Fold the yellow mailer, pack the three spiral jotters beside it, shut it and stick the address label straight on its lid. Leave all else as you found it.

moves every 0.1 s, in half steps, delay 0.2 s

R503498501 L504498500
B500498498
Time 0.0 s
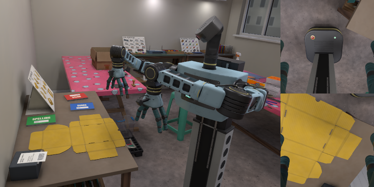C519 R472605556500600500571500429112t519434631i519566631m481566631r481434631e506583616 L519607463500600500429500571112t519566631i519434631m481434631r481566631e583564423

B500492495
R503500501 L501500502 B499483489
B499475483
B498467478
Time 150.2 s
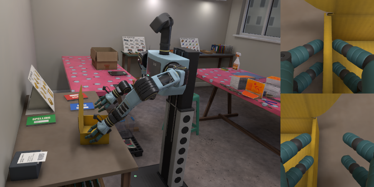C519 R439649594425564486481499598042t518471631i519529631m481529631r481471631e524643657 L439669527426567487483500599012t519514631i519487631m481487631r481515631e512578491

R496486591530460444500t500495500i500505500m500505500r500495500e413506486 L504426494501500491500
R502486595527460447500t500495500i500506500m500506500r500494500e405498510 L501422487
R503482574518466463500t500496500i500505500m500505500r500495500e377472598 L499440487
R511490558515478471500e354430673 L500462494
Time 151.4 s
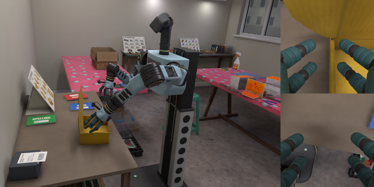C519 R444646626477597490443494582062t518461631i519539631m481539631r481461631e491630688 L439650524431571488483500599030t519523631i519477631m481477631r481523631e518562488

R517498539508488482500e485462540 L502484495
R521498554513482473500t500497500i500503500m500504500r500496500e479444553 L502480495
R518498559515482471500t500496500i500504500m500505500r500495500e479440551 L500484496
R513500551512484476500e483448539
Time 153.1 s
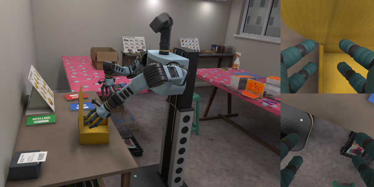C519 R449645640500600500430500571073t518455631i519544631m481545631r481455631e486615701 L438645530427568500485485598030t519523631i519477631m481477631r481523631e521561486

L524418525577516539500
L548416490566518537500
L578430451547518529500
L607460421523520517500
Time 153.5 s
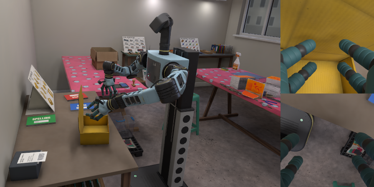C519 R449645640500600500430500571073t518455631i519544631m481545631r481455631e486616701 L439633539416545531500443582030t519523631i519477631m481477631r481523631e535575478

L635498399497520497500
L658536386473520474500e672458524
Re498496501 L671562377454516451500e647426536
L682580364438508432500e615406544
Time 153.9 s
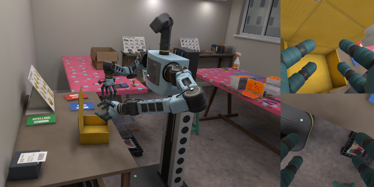C519 R449645640500600500430500571073t518455631i519544631m481545631r481455631e486616701 L457628526417534545513434574030t519523631i519477631m481477631r481523631e565582475

L689582349424504420500e588380546
L685562340419500417500e556370547
L655532355425496428500e528390541
L622508381437494443500e511410534
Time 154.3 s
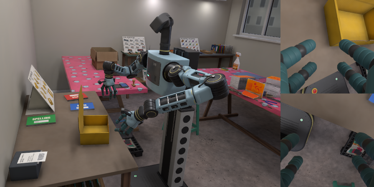C519 R449645640500600501430500571073t518455631i519544631m481545631r481455631e486615701 L487640504438573530498460592030t519523631i519477631m481477631r481523631e587568482

L584496412452494458500e500436523
L550492447471496475500
hold
hold
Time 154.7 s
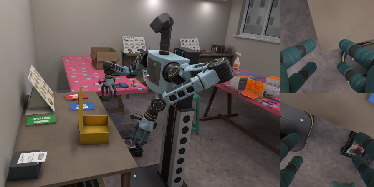C519 R449645640500600501430500571073t518455631i519544631m481545631r481455631e486615701 L506643484464593500488495599030t519523631i519477631m481477631r481523631e591552488

hold
hold
hold
hold
hold
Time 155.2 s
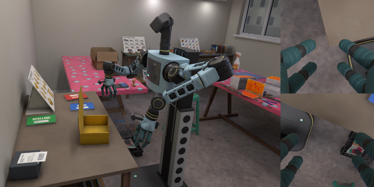C519 R449645640500600501430500571073t518455631i519544631m481545631r481455631e486615702 L508643482468595496487499599030t519523631i519477631m481477631r481523631e591550489

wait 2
Rt500497500i500503500m500502500r500498500
Rt500485499i500515499m500514499r500486499
Rt500470494i500533493m500532493r500468493
Rt500458485i500543485m500543485r500460487
Rt500464482i500537483m500537483r500464484
Ri500524485m500524485r500475485
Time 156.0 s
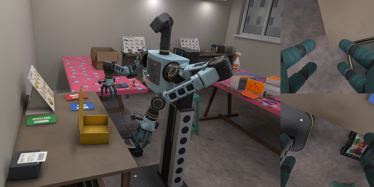C519 R449645640500600501430500571112t518435629i519563630m481563630r481437629e486615702 L508643482468595496487499599030t519523631i519477631m481477631r481523631e591550489

hold
hold
hold
B502497500
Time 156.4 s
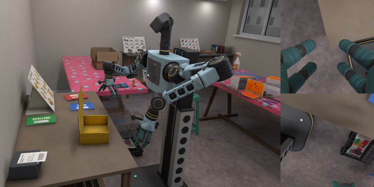C519 R449645640500600501430500571112t518408615i519593614m481593614r481408615e486615702 L508643482468595496487499599030t519523631i519477631m481477631r481523631e591550489

B508487501
L500498504 B516474502
L493496509497500499500 B523463502
B526459502
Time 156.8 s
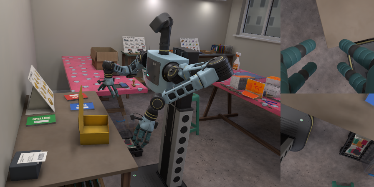C519 R447645641499600501430499571112t518408615i519594613m481593614r481407614e484615703 L506643484467594497487499599030t519523631i519477631m481477631r481523631e589550491

B524461502
L503502497 B519470502
B510484501
hold
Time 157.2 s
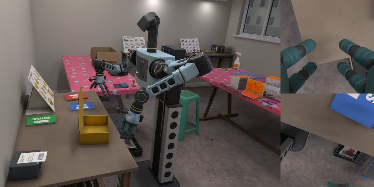C519 R428646654500600500429500571112t518408615i519594613m481593614r481407614e468615714 L489642497468595495487501599030t519523631i519477631m481477631r481523631e574550502

hold
hold
hold
hold
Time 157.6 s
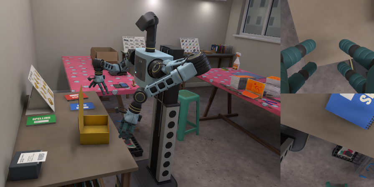C519 R428645654500600501429499571112t518408615i519594613m481593614r481407614e464615717 L489643497468594495486500599030t519523631i519477631m481477631r481523631e570549506

hold
hold
hold
hold
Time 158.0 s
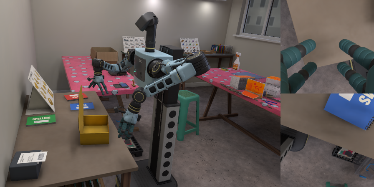C519 R427646655500600500429500571112t518408615i519594613m481593614r481407614e464615717 L488643498468595495486500599030t519523631i519477631m481477631r481523631e570550505

hold
R496500506t501499500i500499501m500499501r500501501
R468500529500504500500t501502501i500498502m500497502r500503502e495462526
R439500558500508500500t500507506i500491508m500491508r500509508e488422547
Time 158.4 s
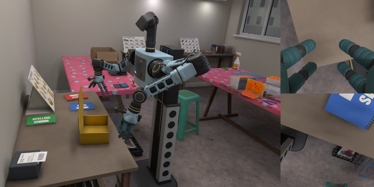C519 R427645655500600501429500571112t518408614i519594613m481593614r481407614e464615717 L488643498468595495486500599030t519523631i519477631m481477631r481523631e570550505

R414500578500512500500t500504503i500495504m500494504r500506504e485400555
R402500586498512501500t500505503m500495503r500505503e487416539
R401502587499514503500i500500499m500499500r500501500
R401504587499512503500t500503501i500499500m500499500r500501500
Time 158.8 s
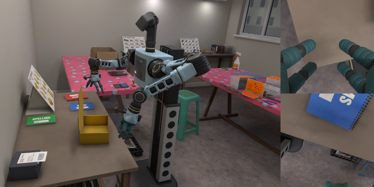C519 R417646664501600501432500574112t519412618i519589618m481587619r481413619e462606723 L488643498468595495486500599030t519523631i519477631m481477631r481523631e570550505

R402506586501512502500i500497501m500499500r500501500
R402508586501512502500i500500499m500499501
R402510585501514502500t500504502i500495503m500493504r500507504
R402512585501514502500t500499500i500498501m500499500r500499500
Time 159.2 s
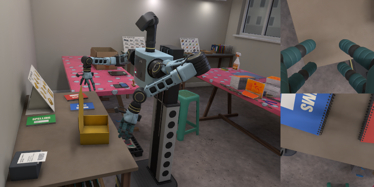C519 R400647678501600500438501578112t519416620i519587618m481585619r481415619e460599725 L488643498468595495486500599030t519523631i519477631m481477631r481523631e570550505

R404516584501512502500m500500499r500499499
R405520581501512504500m500503498r500497498
R419528569
R435536555503506503500
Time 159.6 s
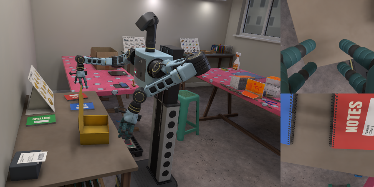C519 R382649693501600499445502583112t519415620i519584620m481583620r481416620e454601720 L488643498468595495486500599030t519523631i519477631m481477631r481523631e570550505

R455538539
R471534526
R483520513
R493510505
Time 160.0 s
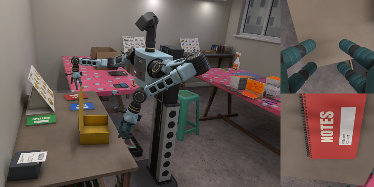C519 R371655702501600499448502585112t519415620i519584620m481585619r481415620e447603713 L488643498468595495486500599030t519523631i519477631m481477631r481523631e570550505

hold
hold
hold
hold
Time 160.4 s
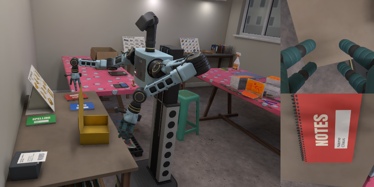C519 R370657704500600500448500585112t519415620i519584620m481585619r481415620e446603711 L488643498468595495486500599030t519523631i519477631m481477631r481523631e570550505

hold
R502498499
R504498499
hold
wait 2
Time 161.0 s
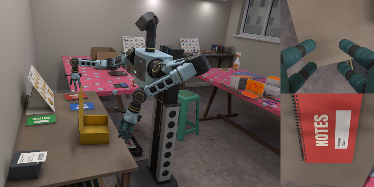C519 R370657703500600500448500585112t519415620i519584620m481585619r481415620e446604711 L488643498468595495486500599030t519523631i519477631m481477631r481523631e570550505

R502528499
R500558500
R501580497
R499584498
R501576497
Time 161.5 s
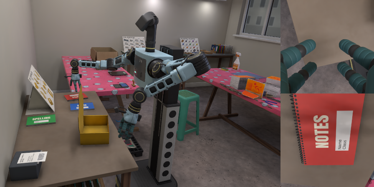C519 R370661703500600500448500585112t519415620i519584620m481585619r481415620e446605710 L488643498468595495486500599030t519523631i519477631m481477631r481523631e570550505

R502566499
R502550499
R503536501
R503518501
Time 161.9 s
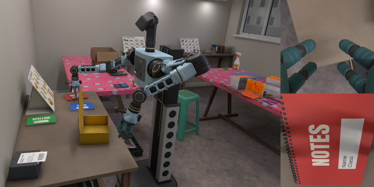C519 R370674703501600500448501585112t519415620i519584620m481585619r481415620e445609706 L488643498468595495486500599030t519523631i519477631m481477631r481523631e570550505

hold
R502502499
Rt500505502i500494504m500494504r500506504
Rt500511506i500488508m500488508r500512508
